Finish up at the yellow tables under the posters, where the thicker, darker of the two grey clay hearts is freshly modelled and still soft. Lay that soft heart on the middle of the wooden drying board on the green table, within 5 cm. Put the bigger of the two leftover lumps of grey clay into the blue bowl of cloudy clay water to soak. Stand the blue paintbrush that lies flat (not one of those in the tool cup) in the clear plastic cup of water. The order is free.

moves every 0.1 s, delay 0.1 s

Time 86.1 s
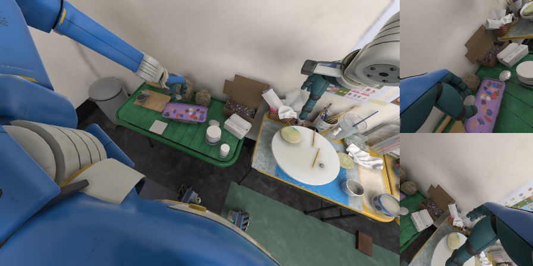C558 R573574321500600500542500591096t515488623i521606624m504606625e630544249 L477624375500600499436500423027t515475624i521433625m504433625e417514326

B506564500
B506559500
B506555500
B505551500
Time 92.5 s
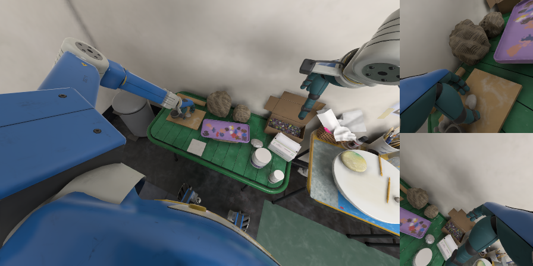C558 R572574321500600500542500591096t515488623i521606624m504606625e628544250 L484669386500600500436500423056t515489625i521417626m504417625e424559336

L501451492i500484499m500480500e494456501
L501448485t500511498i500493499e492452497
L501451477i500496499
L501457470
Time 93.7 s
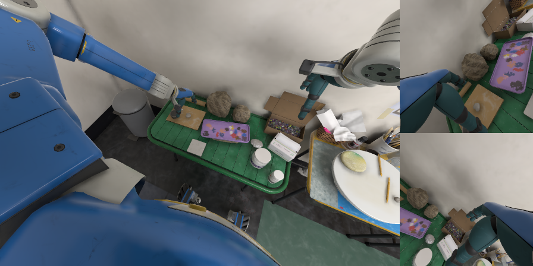C558 R572575321500600500542500591096t515488623i521606624m504606625e628544250 L485637369500600500436500423096t515512623i522394624m504394626e413530330

hold
hold
hold
hold
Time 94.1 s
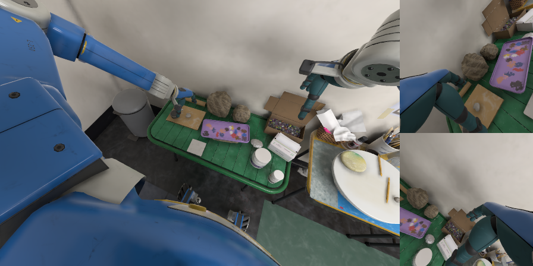C558 R572575321500600500542500591096t515488623i521606624m504606625e628544250 L485637369500600500436500423096t515512623i521394624m504394626e413530330

hold
hold
hold
hold
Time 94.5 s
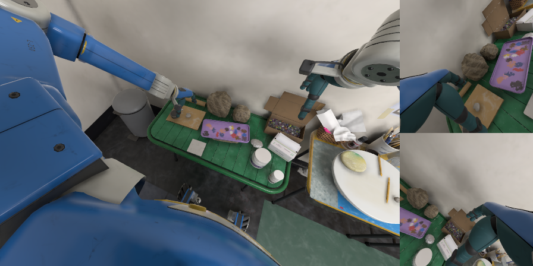C558 R572575321500600500542500591096t515488623i521606624m504606625e628544250 L485637369500600500436500423096t515512623i522394624m504394626e413530330

done
